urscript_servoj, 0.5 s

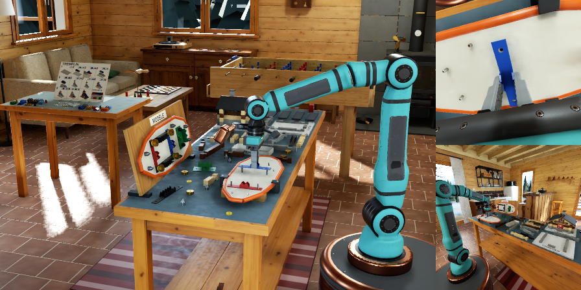R joints 3 -5 114 0 71 20, 592 -30 75, 0 0 -100, 40 92 0, 21. Base. Camera 965 1904 735, -11 -95 -28, -99 12 0
servoj([0.0560, -0.0825, 1.9845, 0.0009, 1.2362, 0.3527])
rq_move(207)
set_base([0.000, 0.000, 0.0000])

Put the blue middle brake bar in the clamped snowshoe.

servoj([0.0560, -0.0721, 2.0196, 0.0010, 1.1899, 0.3526])
rq_move(255)
set_base([0.000, 0.000, -0.0001])
